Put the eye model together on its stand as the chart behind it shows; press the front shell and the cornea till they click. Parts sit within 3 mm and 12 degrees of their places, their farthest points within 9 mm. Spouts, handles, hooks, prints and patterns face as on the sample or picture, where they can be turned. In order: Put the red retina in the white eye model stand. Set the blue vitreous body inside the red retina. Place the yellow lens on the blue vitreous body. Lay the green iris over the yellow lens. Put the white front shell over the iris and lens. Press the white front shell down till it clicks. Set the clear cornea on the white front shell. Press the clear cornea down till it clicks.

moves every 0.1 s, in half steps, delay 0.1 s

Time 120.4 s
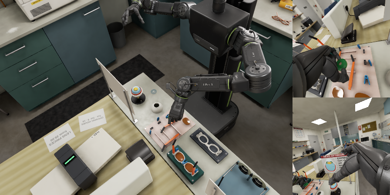C552 R462665504522542412418460460080t513490603i518589604m503590605r489590602l476588586e482707606 L497733399481598508540500592018t514482590i514439591m505463555r491465549l482466545e586672399

L417474611502552500500e429484525
L415474609502552502500e425488529
L414478604502550502500e423492533
L410480602500550502500e418498537
L408482602500550502500e416500543
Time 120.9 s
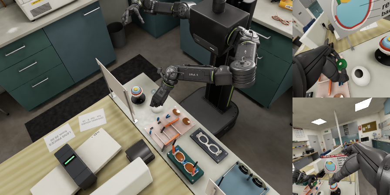C552 R462665504522542412418460460080t513490603i518589604m503590605r489590602l476588586e482707606 L480729421485598514569500572018t514482590i514439591m505463555r491465549l481466544e570670404

L404486598500548502500
L404488594502544502500
L410494584502534502500
L425500569502522502500
L446506548500512502500
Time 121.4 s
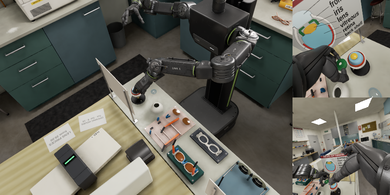C552 R462665504522542412418460460080t513490603i518589604m503590605r489590602l476588586e482707606 L460726440491598518588500548018t514482590i514439591m505463555r491465549l481466544e553672414

L469506525
L488506509
L498504502t500497500i500503500
Lt500498500m500500501r500500501
Ll501500501
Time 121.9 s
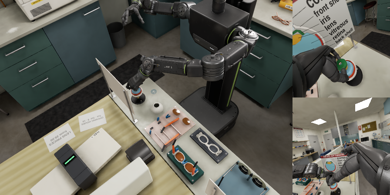C552 R462665504522542412418460460080t513490603i518589604m503590605r489590602l476588586e482707606 L455728445491598518589500545018t514482590i514439592m505463555r491465549l481466544e549674417

Lm500500502
Lr500500501
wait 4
L504498498
Le500494502
hold
L504498498
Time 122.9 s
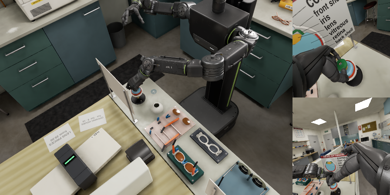C552 R462665504522542412418460460080t513490603i518589604m503590605r489590602l476588586e482707606 L455728444490598518589500545019t514482591i514439592m505463557r492465550l482466545e549673418

hold
hold
L504508500
L504518500
L504524500
L502520498
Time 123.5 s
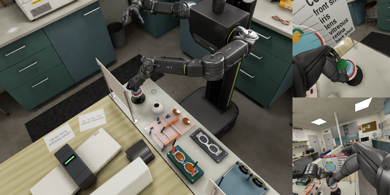C552 R462665504522542412418460460080t513490603i518589604m503590605r489590602l476588586e482708606 L455730444490598518589500545019t514482591i514439592m505463557r492465550l482466545e549674417

L502514498
Li500502499
Lt500499500i500501500
L504500500t500501500i500499500
Lt500502500i500499500
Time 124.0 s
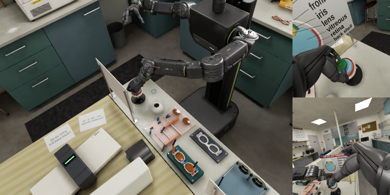C552 R462665504522542412418460460080t513490603i518589604m503590605r489590602l476588586e482708606 L455732444490598518589500545020t514483591i514439592m505463557r492465550l482466545e549675417

Lt500502500i500498500
Lt500503500i500497500
Lt499504500i499496500m500500501r500500501l500500501
Lm500500503r500501502l500501502
Lm500500504r500502503l500502502
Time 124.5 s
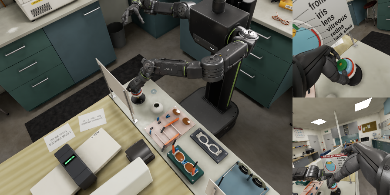C552 R462665504522542412418460460080t513490603i518589604m503590605r489590602l476588586e482708606 L455732444490598518589500545026t513488591i513434592m505463558r492465551l482466546e549675417

Lr500501503l501501502
L504496500m500500502l500500501
L504486500r500500502l500500501
L504474500m500500501l500500501
L502462500l501500502
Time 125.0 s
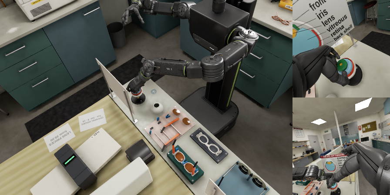C552 R462665504522542412418460460080t513490603i518589604m503590605r489590602l476588586e482708606 L455731444490598518589500545027t513488591i513434592m505463562r492467555l482467549e549674417

L502456500
L502462500l500500501
L504474500
hold
hold
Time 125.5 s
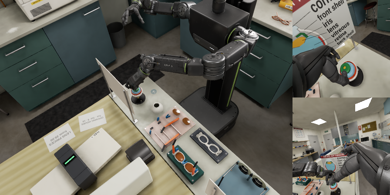C552 R462665504522542412418460460080t513490603i518589604m503590605r489590602l476588586e482708606 L455724444490598518589500545027t513488591i513434592m505463562r492467555l482468550e550672417

L502496498
hold
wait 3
Lt501501503i500497504m500500504
Lt501507509i502490510m499496519
Lt501515513i503483512m499476537
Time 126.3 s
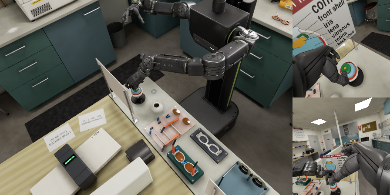C552 R462665504522542412418460460080t513490603i518589604m503590605r489590602l476588586e482708606 L455724444490598518589500545029t513489593i513431595m505464565r492467555l482468550e550672417

Lt501519509i504483507m499456536
Lt501515503i505492503m501454521
Lt499507499i504496499m501473504
Lm501486500
hold
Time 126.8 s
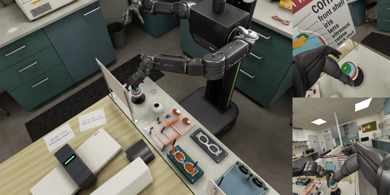C552 R462665504522542412418460460080t513490603i518589604m503590605r489590602l476588586e482708606 L455724444490598518589500545081t514510604i519414605m505415605r492467555l482468550e550672417

Lt499501500
hold
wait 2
L512494495t500498501i501498500m500502500
L523490487498502500500
L543498470494506498500e533488475
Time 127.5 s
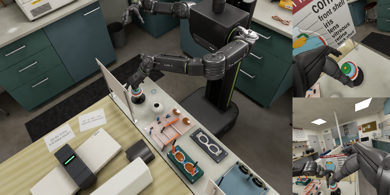C552 R462665504522542412418460460080t513490603i518589604m503590605r489590602l476588586e482708606 L456724444490598518589500545081t513509604i520413605m505411605r492467555l482468550e551671417

L564512455490510496500e548490464
L583532441484514493500e560496454
L595548434480518491500e570504449
L597558432478520491500
L591564436478520491500
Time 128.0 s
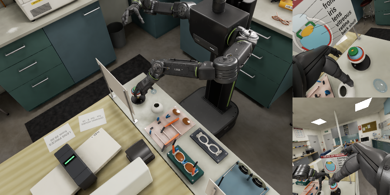C552 R462665504522542412418460460080t513490603i518589604m503590605r489590602l476588586e482707606 L471730432496600508593501536081t513509604i520412605m505412605r492467555l482468550e563671408

L574562449484514491500
L556556462488510494500
L535540477
L518524489
hold
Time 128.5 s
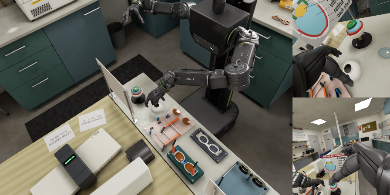C552 R462665504522542412418460460080t513490603i518589604m503590605r489590602l476588586e482708606 L482740425500600500596500529081t513509604i520412605m505412606r492467555l482468550e572675403

hold
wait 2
L502514500
L502528500
L502546500e488520501
L502552500
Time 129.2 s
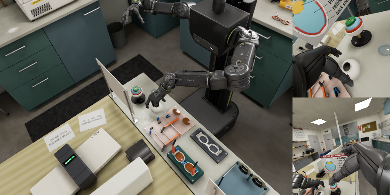C552 R462665504522542412418460460080t513490603i518589604m503590605r489590602l476588586e482708606 L482743424500600500596500529081t513509604i520412605m505412605r492467555l482468550e571677402

L504548500
L504536500
L504520500
L502510500
hold
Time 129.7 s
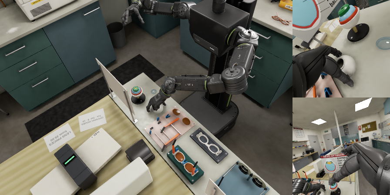C552 R462665504522542412418460460080t513490603i518589604m503590605r489590602l476588586e482708606 L482751425500600500596500529081t513509604i520412605m505412606r492467555l482468550e569680402

L502500500
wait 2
Lt500495501i500507501m500505500
Lt500489501i500513501m500511500
Lt500489500i500512500m500512500
Li500508499m500512500
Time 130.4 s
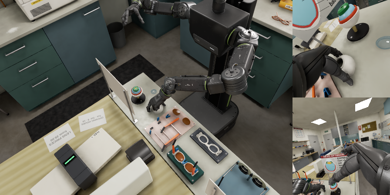C552 R462665504522542412418460460080t513490603i518589604m503590605r489590602l476588586e482708606 L482752425500600500596500529069t512502605i520423606m505419605r492467555l482468550e569680402

Lt500507499i500497500m500505500
Lt500505499i500501500m501500500
Lt500497501i499504500m500502500l500500499
Lt500489501i499507500m500504500r500500498l501500498
Lt500489501i499506500m500505499
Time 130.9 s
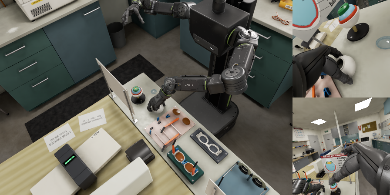C552 R462665504522542412418460460080t513490603i518589604m503590605r489590602l476588586e482708606 L482752425500600500596500529065t512502605i520426605m505425605r492467555l482467550e569680402

Li500506500r500500497l501499498
Lt501491501m500505500l501500498
Li500506500r500500498
Lr500500498l500500498
Lr500500498l500500498
hold
Lr500500498l500500498
hold
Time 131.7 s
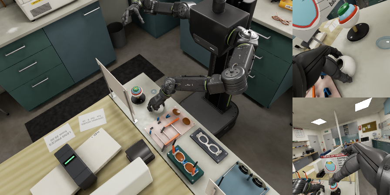C552 R462665504522542412418460460080t513490603i518589604m503590605r489590602l476588586e482708606 L482752425500600500596500529062t513501605i520427605m505426605r492467549l482467544e569680402

L502492500
L502480500
L502462500r500499499l500499499
L500446502500502500500
L494422508500506500500e506454506
L483402515500510500500
